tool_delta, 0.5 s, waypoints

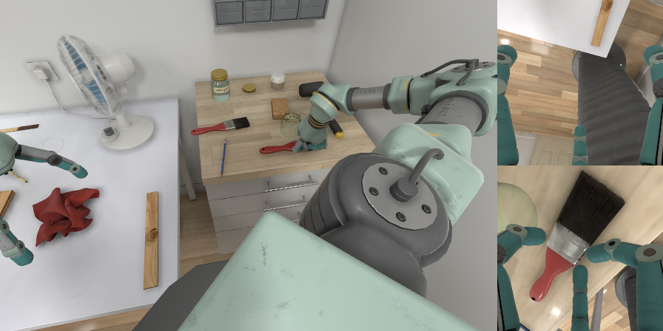R 191 603 604, -5 96 28, 18 29 -94, 40, tips 0 -50 142, 15 9 132, -15 9 132. L -330 323 195, 0 100 0, 57 0 82, 142, tips 0 82 147, 71 -41 147, -71 -41 147. Camera 630, 0 76 65, 100 0 0

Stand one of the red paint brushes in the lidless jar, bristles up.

R500505509500500501501t500500500i500500501m499500501 L500500500500500500500
